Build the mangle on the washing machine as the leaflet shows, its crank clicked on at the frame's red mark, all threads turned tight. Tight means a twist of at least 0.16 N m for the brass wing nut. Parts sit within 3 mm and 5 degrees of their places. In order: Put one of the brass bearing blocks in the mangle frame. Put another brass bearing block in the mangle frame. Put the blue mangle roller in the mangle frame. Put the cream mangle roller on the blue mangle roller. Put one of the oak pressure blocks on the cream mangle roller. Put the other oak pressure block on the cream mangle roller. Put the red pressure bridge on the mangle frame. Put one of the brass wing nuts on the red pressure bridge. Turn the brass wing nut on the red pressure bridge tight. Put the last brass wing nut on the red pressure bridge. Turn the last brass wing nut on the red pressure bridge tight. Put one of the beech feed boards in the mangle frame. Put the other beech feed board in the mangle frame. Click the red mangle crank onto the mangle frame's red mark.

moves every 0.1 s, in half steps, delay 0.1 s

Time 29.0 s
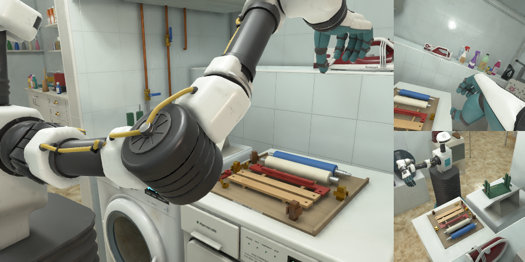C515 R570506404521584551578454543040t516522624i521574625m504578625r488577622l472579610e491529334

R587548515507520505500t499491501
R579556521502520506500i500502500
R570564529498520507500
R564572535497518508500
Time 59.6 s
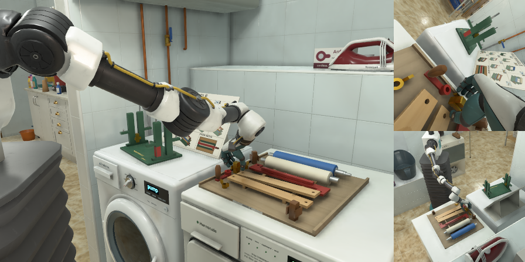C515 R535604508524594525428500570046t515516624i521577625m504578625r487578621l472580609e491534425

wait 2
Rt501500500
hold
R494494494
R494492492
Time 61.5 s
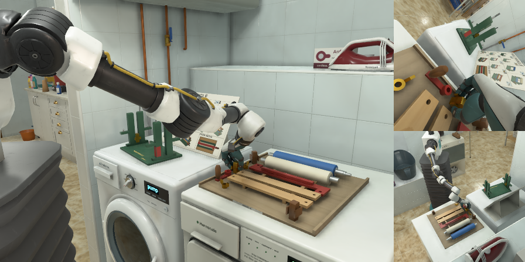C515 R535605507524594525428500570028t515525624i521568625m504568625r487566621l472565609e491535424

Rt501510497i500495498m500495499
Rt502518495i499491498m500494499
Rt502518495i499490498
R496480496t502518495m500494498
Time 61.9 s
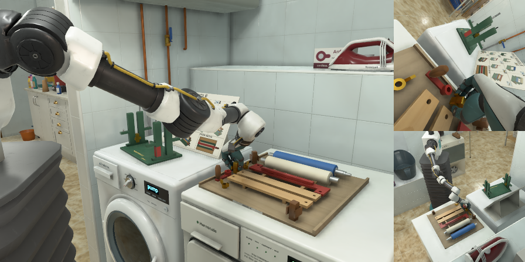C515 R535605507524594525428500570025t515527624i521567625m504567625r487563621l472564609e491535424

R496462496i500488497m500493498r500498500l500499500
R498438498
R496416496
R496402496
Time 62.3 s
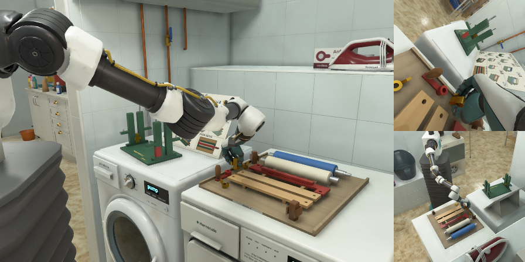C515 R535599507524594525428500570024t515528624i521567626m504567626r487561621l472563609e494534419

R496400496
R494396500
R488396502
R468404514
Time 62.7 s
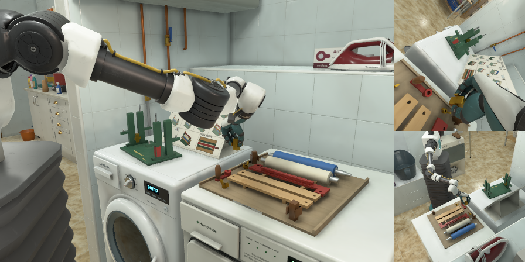C515 R534578507524594525428500570024t515528624i521567626m504567626r487561621l472563609e502524411

R444420530500502500500
R424440542500504500500t500518495
R412456550500506500500
R408468552500506500500
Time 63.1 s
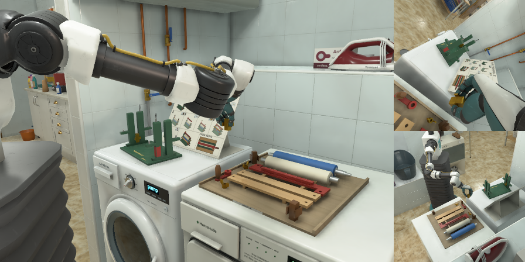C515 R524562513524594524429500571024t515528624i521567626m504567626r487561621l472563609e504521412

R406470554500504500500
R408472552500504500500
R406470552502506500500
R408470552502506500500
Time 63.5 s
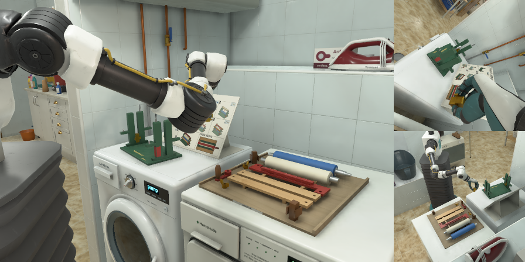C515 R507556523525594523432500573024t515528624i521567625m504567626r487561621l472563609e493532424

R408470552500504500500
R410472550500504500500
R408472550500504500500
R408470550500506498500
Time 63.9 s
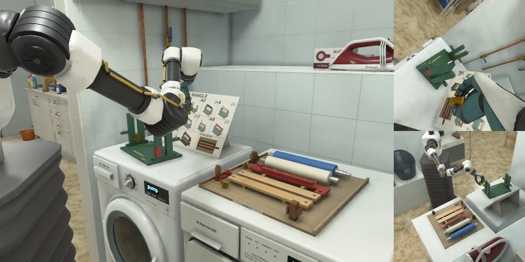C515 R486551536526594522435500576024t514528624i521567625m504567626r487561621l472563609e475539440

R408470550500506498500
R410470550502504500500
R410470550502504500500
R436476534
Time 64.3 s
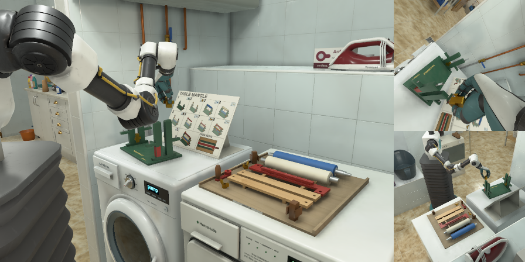C515 R466545548527594521438500578024t514528624i521567625m504567626r487561621l472563609e454537453

R470486512
hold
hold
hold
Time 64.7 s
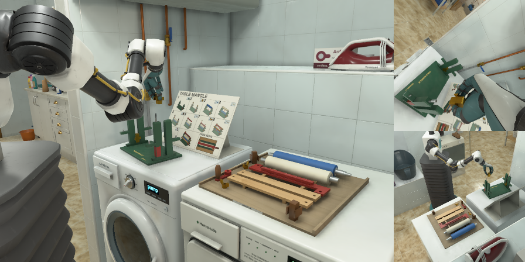C515 R457543553527594521439500579024t514528624i521567625m504567626r487561621l472563609e446534458

Rm501492497
R496496500
hold
R498496500500502500500
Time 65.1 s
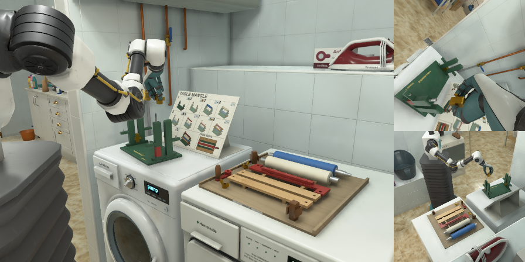C515 R458543553527594521439500579024t514528624i521567625m504567626r487561621l472563609e446534458

hold
hold
R504532490504500498500
R508570484506500496500
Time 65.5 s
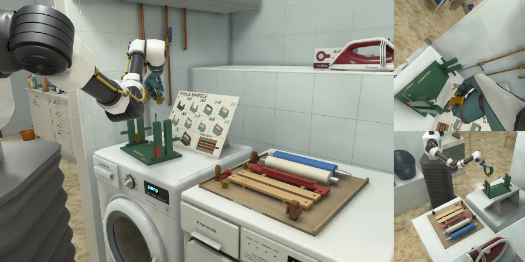C515 R458543553527594520440500580024t514528624i521567625m504567626r487561621l472563609e446534458

R508582484506498496500
R502564490
R498552494
R496546498502500498500
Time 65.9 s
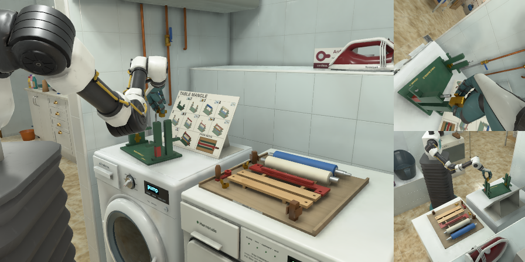C515 R460558551529593524439498579024t514528624i521567625m504567626r487561621l472563609e448544451

R496536498508500490500
R494534494514500480500
R494530492520500474500
R494530494522500472500
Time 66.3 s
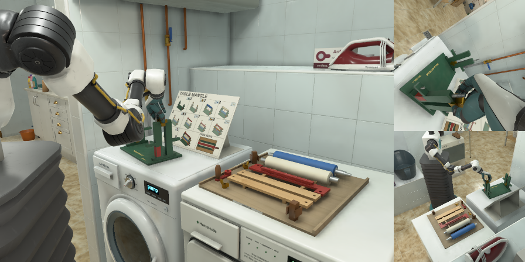C515 R460568551535589529439498579024t515528624i521567625m504567626r487561621l472563609e446550446

R494532494522500470500
R494532494522500470500
R494532494522500470500t502517495r501497499
R494536494522500472500
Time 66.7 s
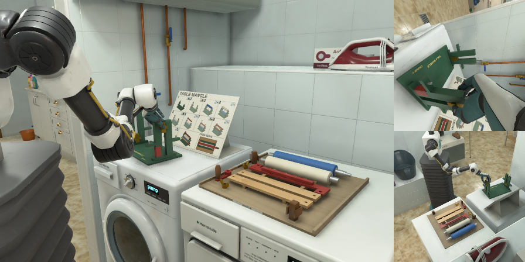C515 R459574551551576541439498579023t514528624i521567626m504565625r487562622l472563609e440558437

R496546494516500478500
R496560496510500486500
R498572496
R498576498
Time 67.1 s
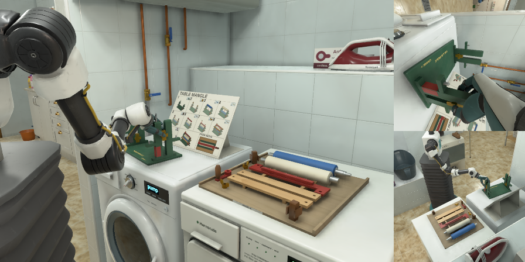C515 R459585551563559550438499579023t514528624i521567626m504565625r488560621l472563609e436564431

R498562498
R498542498
R498518496
hold
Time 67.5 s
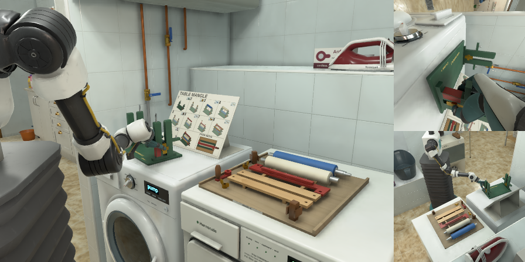C515 R459599551564558551438499579023t515528624i521567626m504565625r488559621l472563609e435564430

hold
hold
Ri499488496m500496498r499500500 E491508
E468529
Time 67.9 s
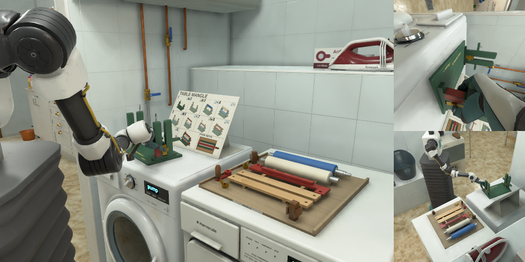C515 R459600551563559550438499579023t514528624i521567626m504565625r488559621l472563609e435564430

E441554
E424569
R500498498502500498500 E428565
E452544
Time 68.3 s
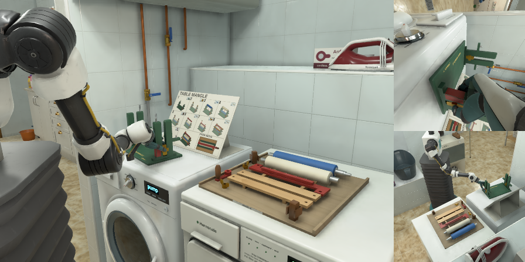C515 R459600551563559550438499579023t514528624i521567625m504565625r487560621l472563609e435564430

hold
Rt503517495r501501500
hold
hold
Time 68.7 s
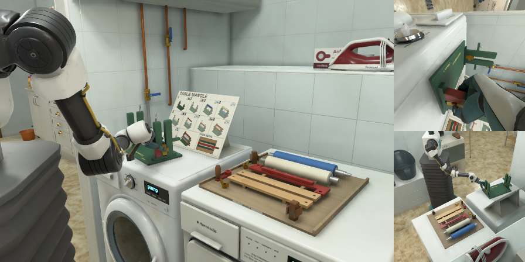C515 R459600551563559550439499579023t514528624i521567625m504565625r488560621l472563609e435564430

Rr500499500
hold
Rt502512497i500491498m500497499
R499498496t501504500i500498500m500499500r500501500
Rt500499500i500501500m500501500r500502500l500501500
Rt500497500i500503500m500504500r500504500l500504500
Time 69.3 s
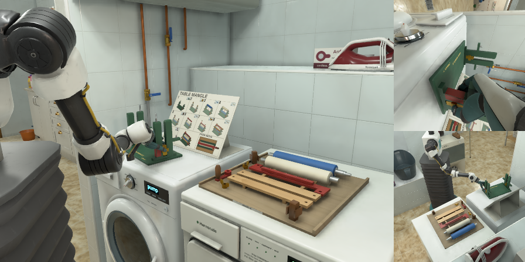C515 R459600551563559550439499579024t515527624i521568626m504565625r488560621l472563609e435564430

Rt500494499i500505499m500506500r500507500l500507500
Rt500488500i500510500m500510501r500514500l500513500
Rt500491500i500507500m500508500l500512500
Rt500495500m500506500r500509500
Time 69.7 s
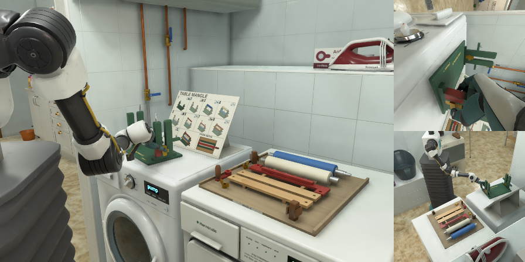C515 R459600551563559550439499579042t515518624i521576625m504573625r488571621l472574609e435564430

Rl500504500
hold
R493492494
R478466481
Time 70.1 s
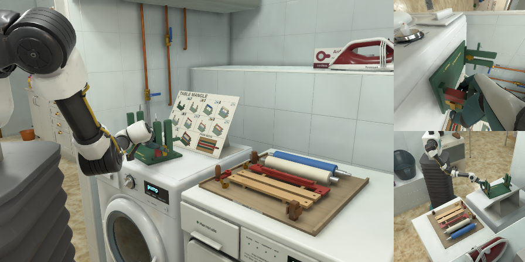C515 R459600551564559550439499579047t515516624i521578625m504577625r488577621l472580609e435564430

R460440468
R454422464
R458418467
R467406476
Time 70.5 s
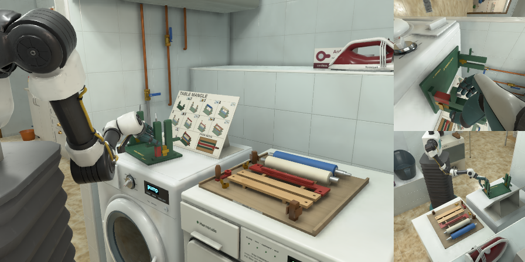C515 R453590545564558551438499579047t515516624i521578625m504577625r488577621l472580609e431567425

R477398483
R482390487
R483388489
R485386489
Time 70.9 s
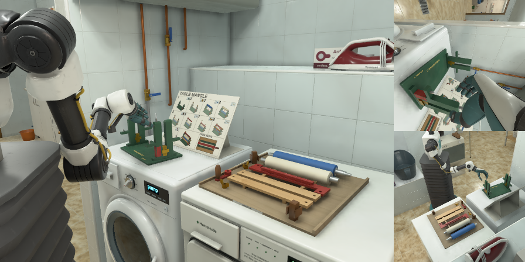C515 R447569541564558551438499579047t515516624i521578625m504577625r488577621l472580609e427567426

R487398488500500500500
R491436493
R497478497
R499496498
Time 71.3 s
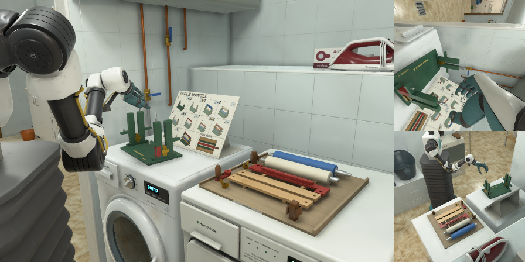C515 R445550540563558551438499579047t515516624i521578625m504577625r488577621l472580609e423562432

hold
hold
hold
B500497500
B501489500
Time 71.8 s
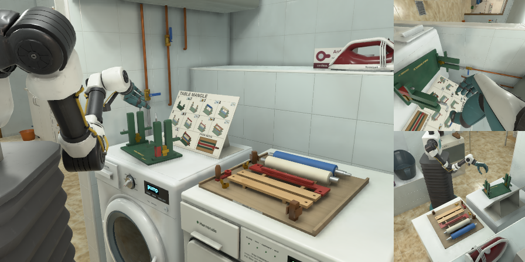C515 R445550540563558551438499579047t515516624i521578625m504577625r488577621l472580609e423562433

B501479500
B501469500
B502460500
B503453501
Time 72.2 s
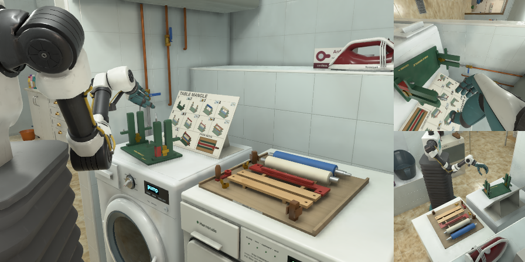C515 R450549540564558551438499579047t515516624i521578625m504577625r488577621l472580609e432562434

B503450501
B503449501
B503450500
B502453500
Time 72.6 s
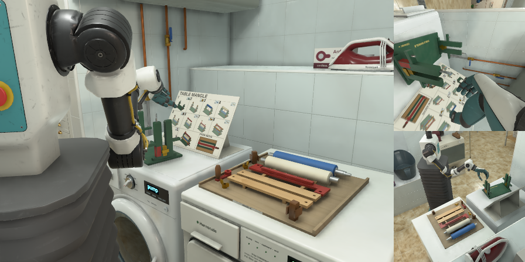C515 R472550544563558551438499579047t515516624i521578625m504577625r488577621l472580609e453562438

B502458500
B502465501
B502475500
B501485500
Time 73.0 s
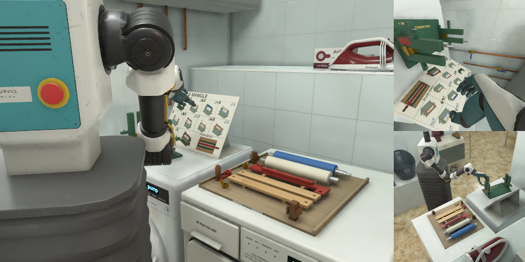C515 R491550547563558551438499578047t515516624i521578625m504577625r488577621l472580609e470562441

hold
hold
hold
hold
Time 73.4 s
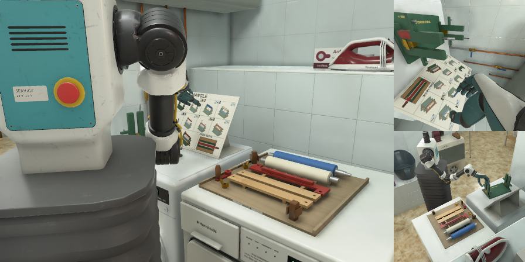C515 R495550548563558551438499578047t515516624i521578625m504577625r488577621l472580609e473562441

hold
hold
hold
hold
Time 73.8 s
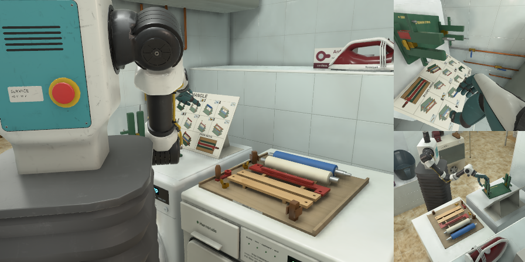C515 R496550549563558551438499578047t515516624i521578625m504577625r488577621l472580609e474562441

hold
hold
R532504488502512510500t500498500i500502500m500503500r500503501l500502500
R567514479501524519500t500495500i500505500m500505500r500506501l500505500
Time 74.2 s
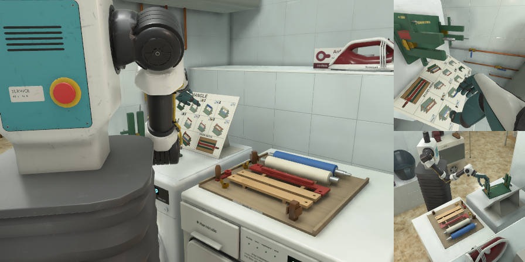C515 R495550548563558551438499578047t515516624i521578625m504577625r488577621l472580609e474562441

R585518475502530523500m500505500r500505500
R583516476502530523500
R578516475502530523500
R576516476500530523500
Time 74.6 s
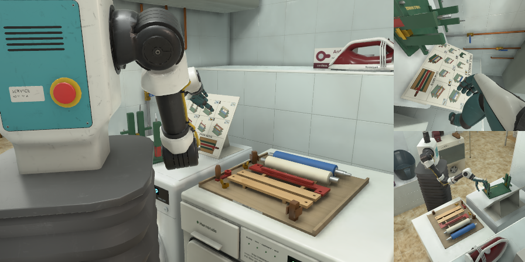C515 R509553544563566541453490588056t515512624i521582625m504582625r488583622l472585609e489564438

R576516476500530523500
R580516474502530523500
R582516474502530523500
R580518474501530521500
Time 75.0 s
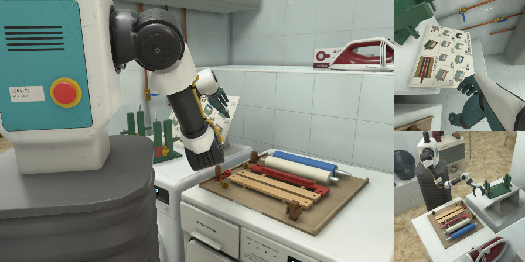C515 R529559538557578526479483596057t515511624i521582625m504583625r488583621l472585609e506562434

R581520476501530521500
R581522476502530523500
R582524474502530523500
R582528474502530523500
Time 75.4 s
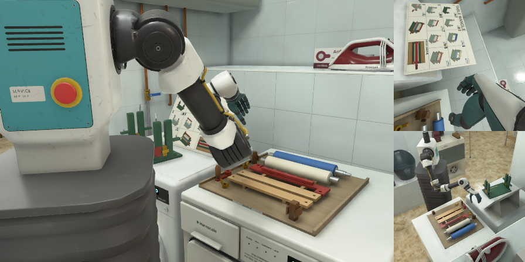C515 R547564533548587515504480598057t515511624i521582625m504583625r488583621l472585609e521557429

R582532474500530523500
R583534476502530523500
R582536474501530521500
R584536473501530521500
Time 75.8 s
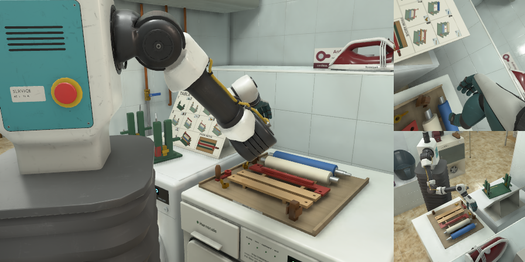C515 R562571528536593507526482595057t515511624i521582625m504583625r488583621l472585609e534550424

R584536473502530523500
R584536473502530523500
R584536473502530523500
R582534474501530521500
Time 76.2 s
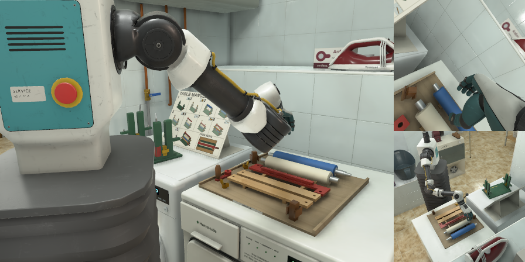C515 R583581522518598501552489585057t515511624i521582625m504583625r488583621l472585609e541544422

R582534474501530521500
R578534475501528521500
R547520483500518513500
hold
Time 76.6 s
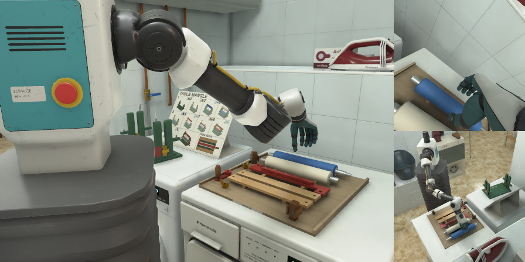C515 R598589517504600500569497573057t515511624i521582625m504583625r488583621l472585609e541539428

hold
hold
R497496497
hold
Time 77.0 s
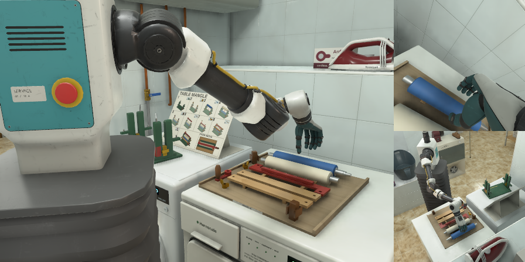C515 R602591516500600500572500569057t515511624i521582625m504583625r488583621l472585609e541539430

R497510499
R500532500500498500500
R498546501
R498548501
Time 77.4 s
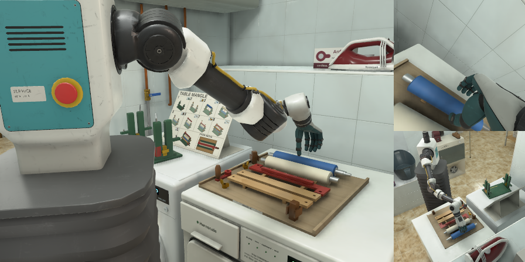C515 R603595516500600500572500569057t515511624i521582625m504583625r488583621l472585609e539540432

R495544498
R497534497
R497520497
R497506497
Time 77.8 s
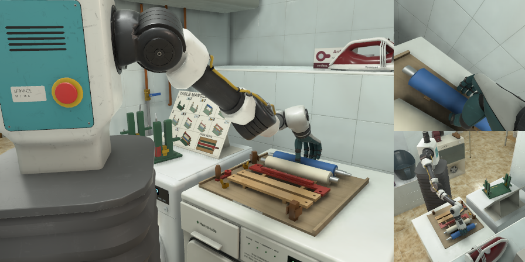C515 R603605516500600500572500570057t515511624i521582625m504583625r488583621l472585609e535541437

hold
R496494495
hold
hold
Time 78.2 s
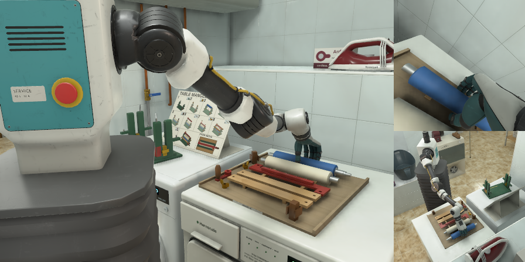C515 R603606516500600500572500570057t515511624i521582625m504583625r488583621l472585609e534540439

Rt500507500i500495500m500495500r500495500l500494500
hold
Ri500495500m500495500r500495500l500495500
Rt500499500i500495500m500495500r500495500l500494500
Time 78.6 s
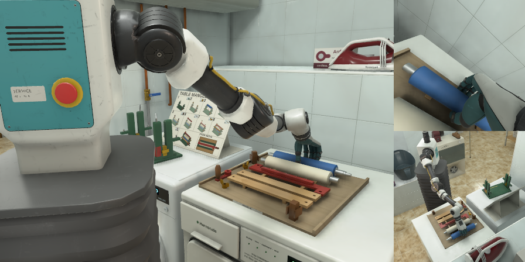C515 R603606516500600500572500570048t515516624i521578625m504579625r488579621l472579609e534540438

Ri500495500m500495500r500495500l500494500
Ri500501500m500495500r500495500l500495500
Rt500501500i500499500m500501500r499500500
Rt501515499i500493499m500499500r500499500
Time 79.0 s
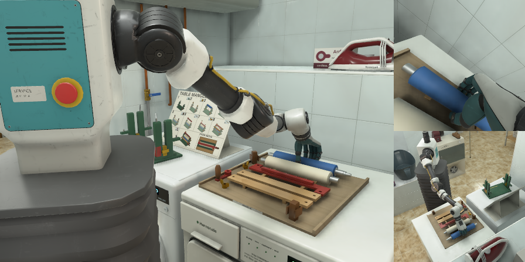C515 R603606516500600500572500570046t515514624i521576625m504574625r488574622l472573609e534540438

Rt502528494i499485497m500495498r500497499
Rt503536489i499481495m500490497r501495499
R497482497t503534490r501494499l501497500
R497462497t503535489i499479494m500489497
